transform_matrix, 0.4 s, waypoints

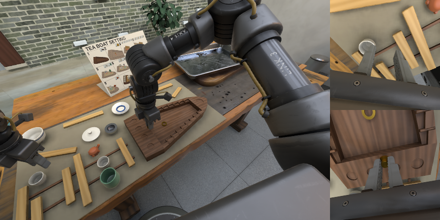R 475 -72 92, 0 0 -100, -96 -28 0, 12. L 421 309 113, -1 0 -100, -48 -88 0, 34. Base. Head -19 46. Camera 126 -26 545, 65 -22 -72, -32 -95 0
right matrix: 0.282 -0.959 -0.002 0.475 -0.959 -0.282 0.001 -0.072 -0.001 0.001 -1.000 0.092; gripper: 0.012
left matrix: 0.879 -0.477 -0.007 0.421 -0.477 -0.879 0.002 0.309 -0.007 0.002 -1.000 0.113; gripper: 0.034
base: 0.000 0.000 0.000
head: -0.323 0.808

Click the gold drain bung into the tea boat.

right matrix: 0.281 -0.960 -0.001 0.508 -0.960 -0.281 -0.002 -0.147 0.002 0.002 -1.000 0.085; gripper: 0.000
left matrix: 0.983 -0.185 -0.002 0.426 -0.185 -0.983 0.000 0.279 -0.002 0.001 -1.000 0.106
head: -0.324 0.808
